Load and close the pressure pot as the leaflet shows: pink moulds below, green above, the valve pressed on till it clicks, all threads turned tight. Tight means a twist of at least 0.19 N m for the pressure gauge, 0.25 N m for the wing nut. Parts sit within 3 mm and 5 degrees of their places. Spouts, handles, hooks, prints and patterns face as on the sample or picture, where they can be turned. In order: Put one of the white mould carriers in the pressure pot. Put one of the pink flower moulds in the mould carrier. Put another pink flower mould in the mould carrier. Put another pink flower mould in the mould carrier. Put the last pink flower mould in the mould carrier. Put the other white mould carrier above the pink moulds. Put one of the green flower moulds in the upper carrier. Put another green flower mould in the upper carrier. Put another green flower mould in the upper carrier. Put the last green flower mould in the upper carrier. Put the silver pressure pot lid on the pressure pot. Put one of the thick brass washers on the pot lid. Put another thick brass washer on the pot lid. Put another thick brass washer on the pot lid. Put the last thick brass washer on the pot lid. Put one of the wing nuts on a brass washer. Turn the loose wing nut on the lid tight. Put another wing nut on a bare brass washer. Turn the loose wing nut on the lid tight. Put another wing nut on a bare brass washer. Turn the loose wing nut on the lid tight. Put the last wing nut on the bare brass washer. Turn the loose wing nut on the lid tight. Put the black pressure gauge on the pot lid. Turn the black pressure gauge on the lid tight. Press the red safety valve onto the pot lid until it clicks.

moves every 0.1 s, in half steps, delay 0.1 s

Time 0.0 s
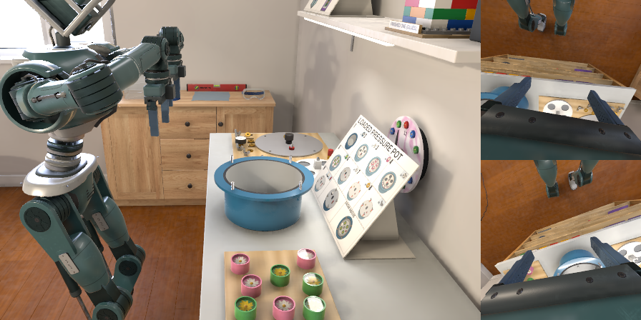C523 R443586513500600500506500600110e427542440 L441586588501600500507500600110e429545661

hold
B504499499
B515495497
B530489494
B544485492
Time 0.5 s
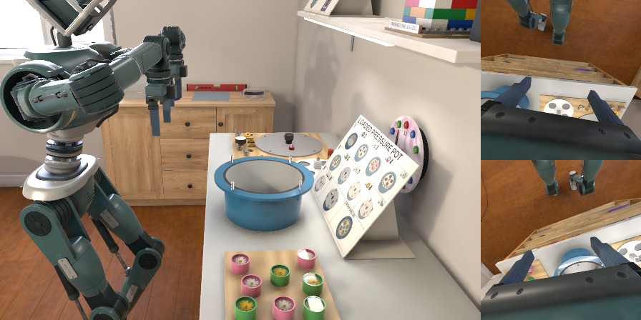C523 R446586512501600500507500600110e429542439 L444586586501600500507500600110e432545660

B552482490
B554481490
B551482490
B544485491
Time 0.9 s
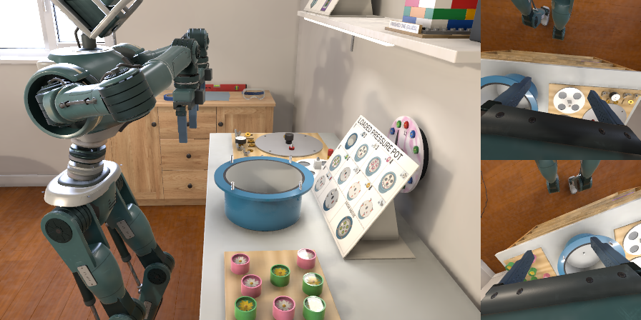C523 R467586500500600500510500600110e446542429 L467586574501600500510500599110e455545649

B532490494
B516495497
hold
hold
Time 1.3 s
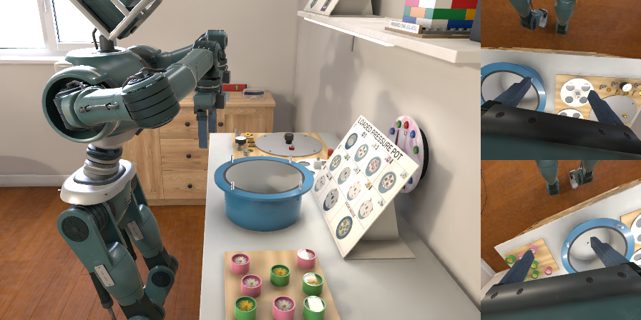C523 R478587493500600500511500599110e458542421 L479587568500600500512500599110e471545642

hold
hold
hold
hold
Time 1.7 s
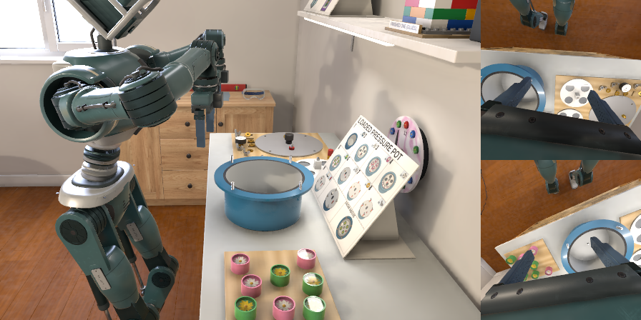C523 R477586494500600500511500599110e457542421 L478586568501600500512500599110e470545642

R498502499 L500500500500498500500
R504510491 L511506502499490502500
R510522480499502497460 L523514505499478502460
R519542463499502494460 L541524510497458505460
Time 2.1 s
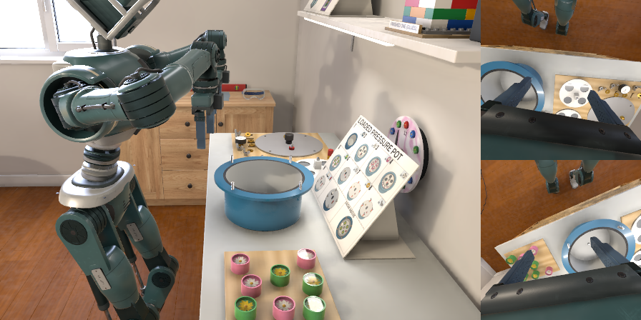C523 R477588492500600500511500599110e457543421 L480587569500600499507501600110e470545642

R526558445498502492460 L560534515494438506460
R531572434499502490460 L575542517493422507460
R532578428498504489467 L583546518495416508460
R534582425498504489500 L585548519495412508463e498518506
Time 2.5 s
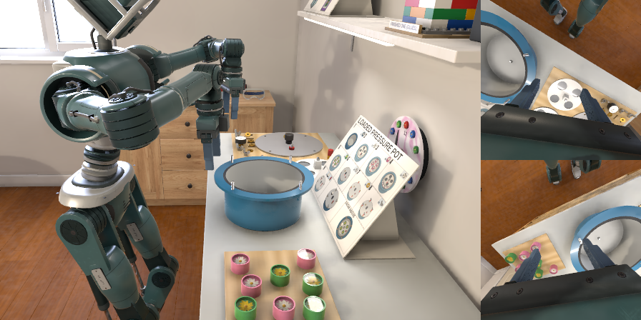C523 R483601481507600499513500599078e451550413 L493594572496600494460504592074e469550644

R534580425498504489500 L587548520493412507500e498512503
R534580425499504487500e448534469 L587548520493412507500
R535580427497502486500e456526476 L587546520493412507500
R536580426496502488500 L588546519493412507500
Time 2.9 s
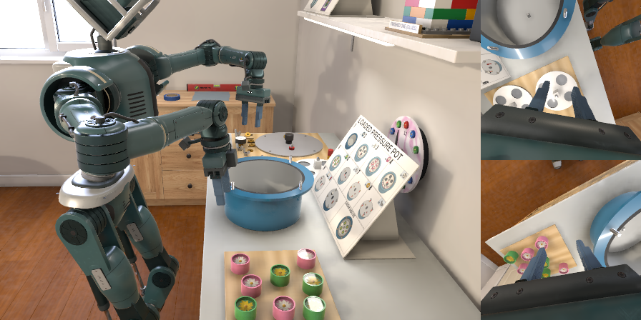C523 R491618465515599498516500599058e440559406 L511605576496599486413503549042e469553645

R533580426498504489500 L588548519494412506500
R533574431498504489500 L591548518493412500500
R528566437499504490500 L592546519492412495500
R522548455498502492500 L593546522492412490500
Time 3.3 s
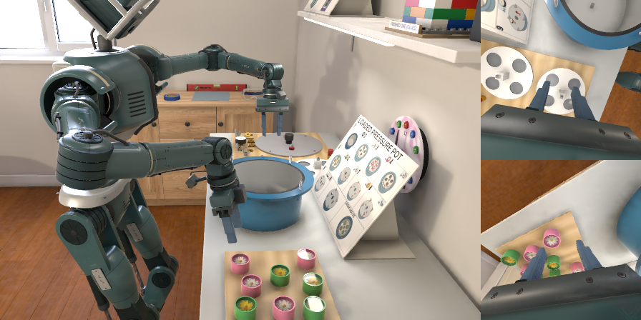C523 R499634450522597495518500598058e433564402 L530615580504598480401501486042e472557642

R513530473 L594546520493412488500
R506514487 L594546520493412488500
L593546522492412490500
L592546524492412490500
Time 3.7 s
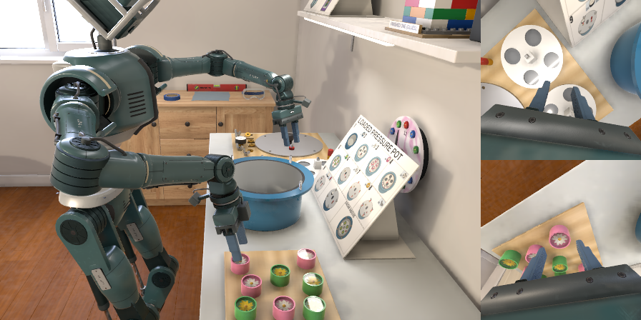C523 R501640444525597495519500598058e431567402 L550625586522596483430504429042e476562638

L592544524493414488500
L586540522493420488500e536518445
L574536519492428490500e535514442
L553524513495446492500e523512453
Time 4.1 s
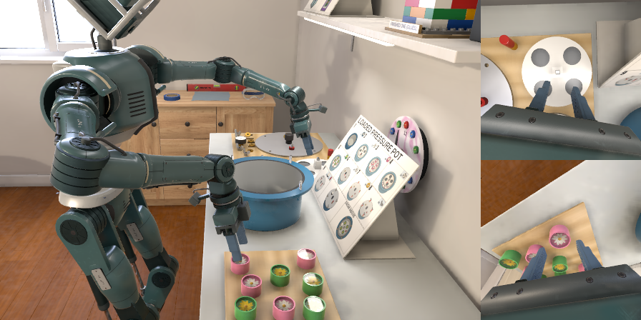C523 R501640444525597495519500598058e431567402 L568634591535594496484502401042e483566628

L533514507499466494500
L516506501499484497500
hold
hold
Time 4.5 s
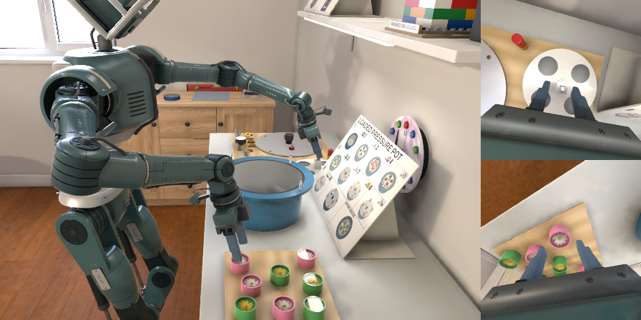C523 R501640444525597495519500598058e431567402 L574637593537593502506500400042e486569621

hold
L502508497500502500500
L503522492
L503538492500502500500
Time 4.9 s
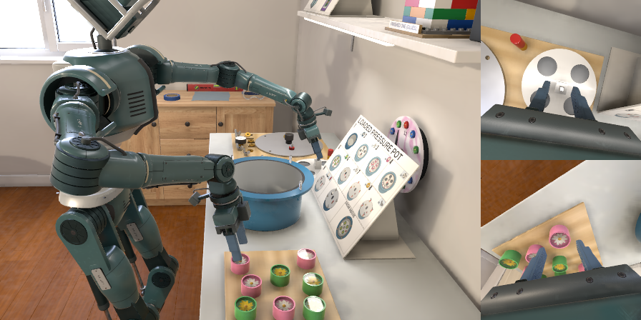C523 R501640444525597495519500598058e431567402 L574638593537593502505500400042e487569621

L502546497
L500542500
L500530500
L500514500
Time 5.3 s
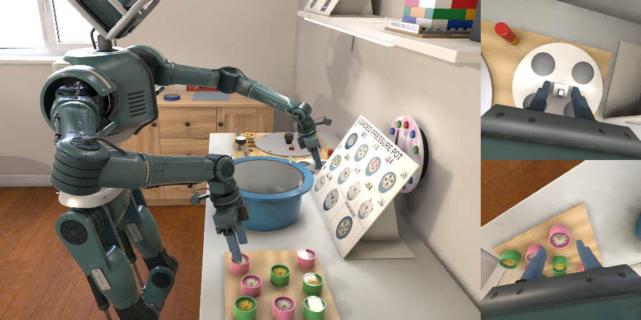C523 R501640444525597495519500598058e431567402 L575647592537593502505500400042e487574618

hold
hold
L500500500500500500460
L500500500500500500460
L500500500500500500462
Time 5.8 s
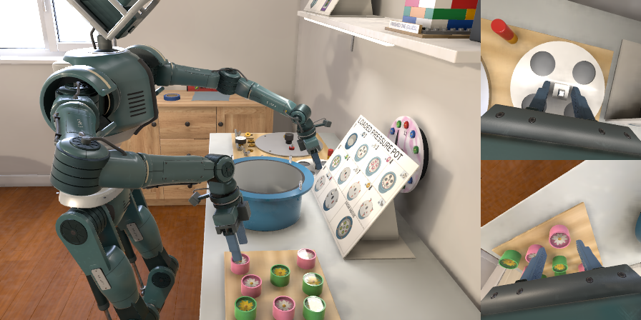C523 R501640444525597495519500598058e431567402 L574648592537593502505500400038e487575617

hold
hold
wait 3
L500486500
L500470500
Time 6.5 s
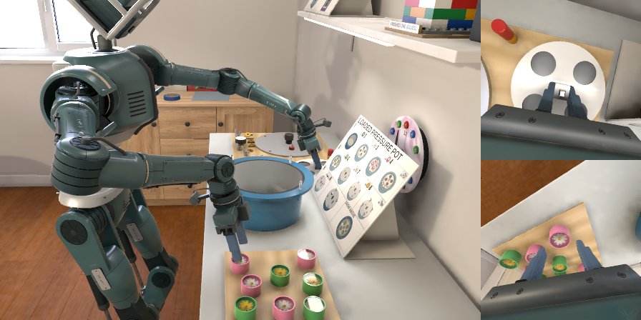C523 R501640444525597495519500598058e431567402 L575648592537593502505500400024e487575617

L501438498
L498414499
L499394497
L496390495
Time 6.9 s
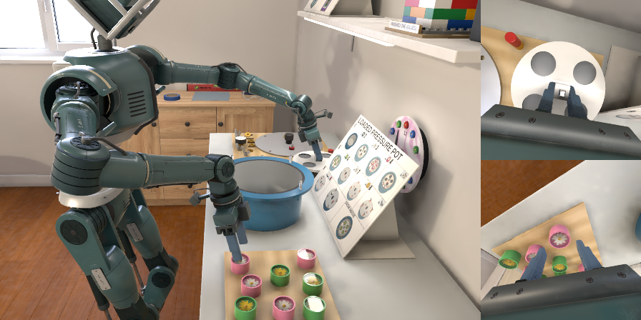C523 R501640444525597495519500598058e431567402 L574637592537593502505500400024e487569620

L495386492
L492386490
L488386485
L484392478
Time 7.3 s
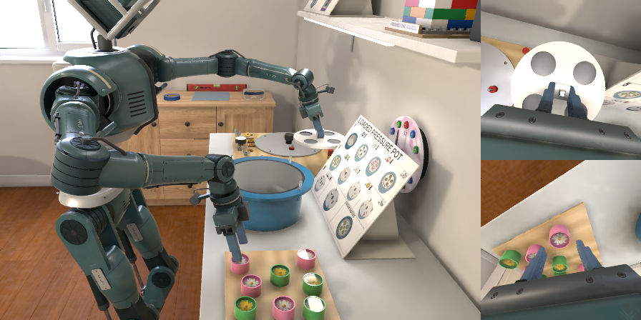C523 R501640444525597495519500598058e431567402 L573613590537593502505500400024e486558623

L475404465e494450498
L463420450
L446450432
L436480418498502499500
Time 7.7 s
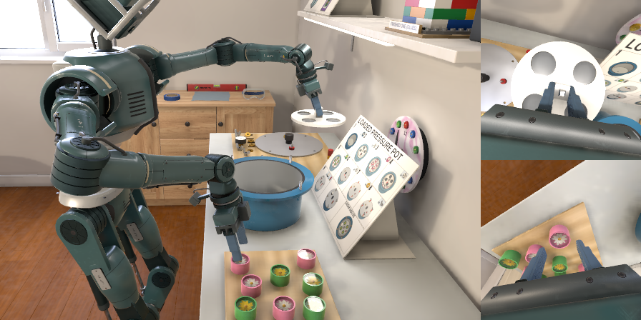C523 R501640444525597495519500598058e431567402 L568593583537593502505500400024e485548623

L433504412
L432514411
L432520411
L432524413
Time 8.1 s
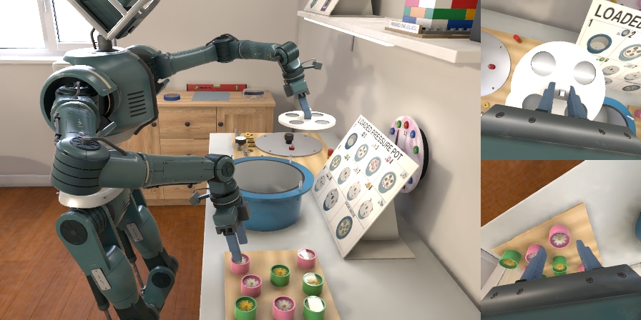C523 R501640444525597495519500598058e431567402 L554592565538592501504500400024e485546622

L432526413e515494462
L430526412
L430524412
L432524413
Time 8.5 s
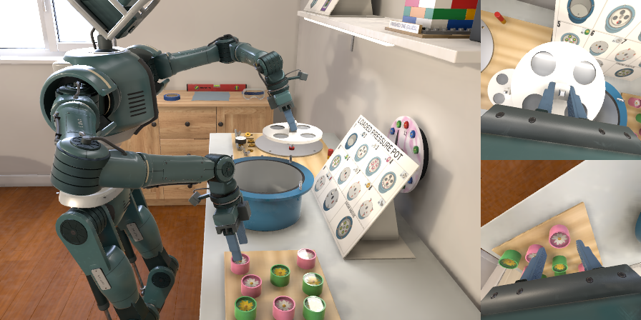C523 R501640444525597495519500598058e431566402 L540597546538592501504500400024e488545614

L433524412499502502500
L434524414
L438524422
L448522433
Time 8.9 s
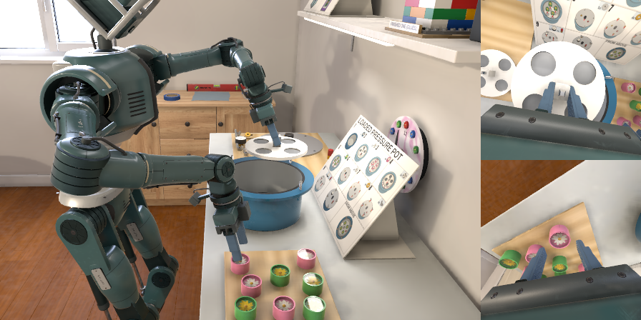C523 R501640444525597495519500598058e431567402 L526603528538593501503500400024e492547601

L468524458
L486524481
L496514495
L498504499
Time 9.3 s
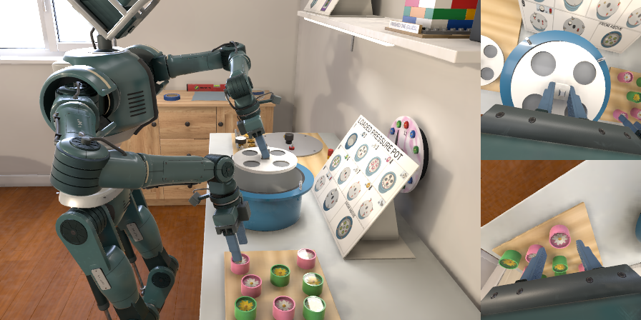C523 R501640444525597495519500598058e431567402 L518608518538593501503500400024e493549592

hold
hold
L499510502501500498500e499496497
L499524502
L499544502503500499500
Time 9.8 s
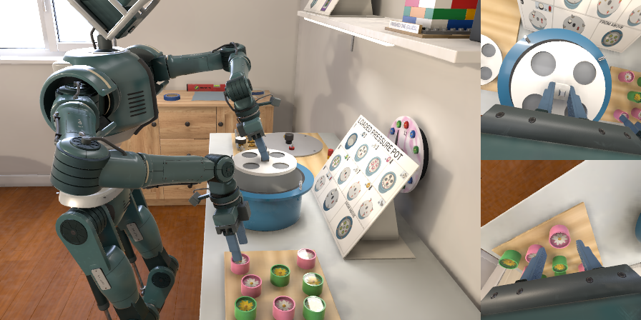C523 R501640444525597495519500598058e431567402 L518609518538593501503500400024e493549592

L499566502
L499584502
L499594502500502500500
L499594502
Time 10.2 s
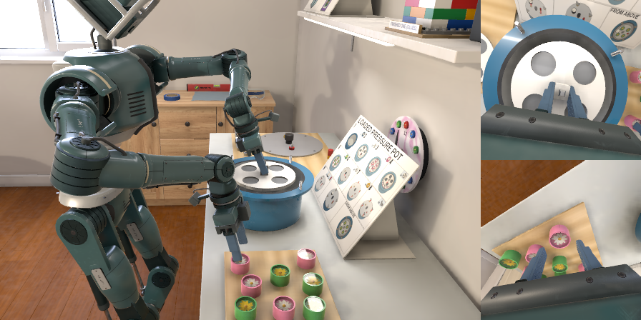C523 R501640444525597495519500598058e431567402 L518623518538593502503501400024e494556590

L499588502
L500568500
L500548500
L498532499e499512494
